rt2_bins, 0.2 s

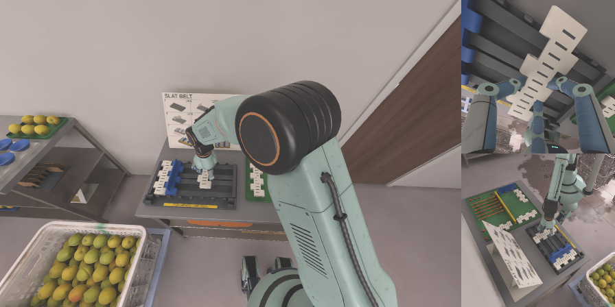R 405 332 883, 1 2 -100, -1 -100 -2, 37, tips 0 -31 147, 21 12 145, -21 12 145. Base. Head 2 53. Camera 48 213 1498, 61 2 -79, 4 -100 0

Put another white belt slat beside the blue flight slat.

0 119 167 126 128 128 128 216 128 128 128 129 127 128 127 128 128 128 128 128 128 128
